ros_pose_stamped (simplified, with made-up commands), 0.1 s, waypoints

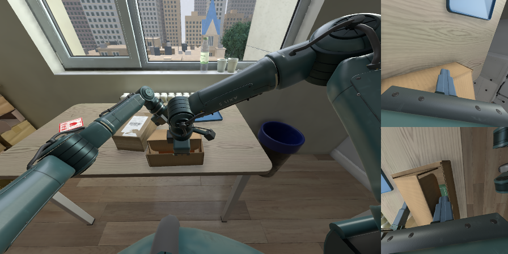R 442 -28 90, 31 -1 -95, -95 9 -30, 0. L 594 -20 68, -11 -58 -80, -24 -77 59, 0. Base. Head -8 38. Camera 115 -12 448, 78 -11 -61, -14 -99 0
right_pose: {position: {x: 0.4421, y: -0.0278, z: 0.0897}, orientation: {x: -0.668, y: 0.728, z: -0.107, w: 0.112}}
right_gripper: {position: 0.0000}
left_pose: {position: {x: 0.5944, y: -0.0196, z: 0.0680}, orientation: {x: 0.941, y: -0.131, z: -0.014, w: 0.312}}
left_gripper: {position: 0.0000}
base: {forward: 0.0000, left: 0.0000, turn_left: 0.000}
head: {pan: -0.142, tilt: 0.659}

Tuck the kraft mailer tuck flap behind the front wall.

right_pose: {position: {x: 0.4434, y: -0.0267, z: 0.0906}, orientation: {x: -0.668, y: 0.727, z: -0.107, w: 0.115}}
right_gripper: {position: 0.0005}
left_pose: {position: {x: 0.5933, y: -0.0203, z: 0.0684}, orientation: {x: 0.941, y: -0.130, z: -0.014, w: 0.313}}
left_gripper: {position: 0.0004}
base: {forward: 0.0000, left: 0.0001, turn_left: 0.000}
head: {pan: -0.139, tilt: 0.659}
